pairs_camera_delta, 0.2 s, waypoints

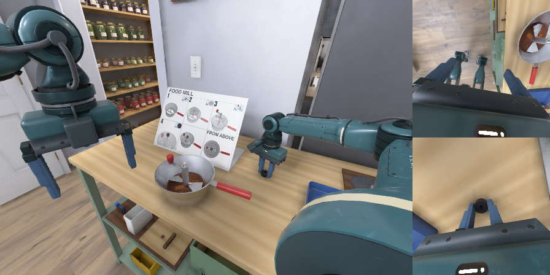R 230 135 680, 1 89 46, -62 -36 70, 28. L -194 64 310, 0 88 47, 78 -29 56, 110. Base. Camera 453, 0 -88 -47

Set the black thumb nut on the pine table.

R: position x=-1 y=+1 z=+0 rotation rx=+0.0 ry=-0.7 rz=+0.2 grip=-10 | L: position x=+0 y=+0 z=+0 | base forward=+0 left=+0 turn_left=+0.0
